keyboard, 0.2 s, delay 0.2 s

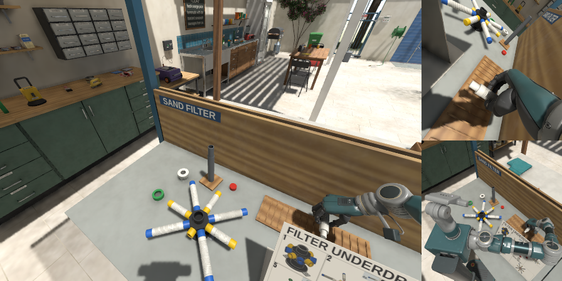R 413 605 300, 0 100 -1, -86 0 50, 22, tips 15 29 124, 24 66 125, 6 65 125, -10 42 56, -22 42 51. Base. Camera 701, 0 61 79, 100 0 0

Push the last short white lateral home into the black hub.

> r18 x15
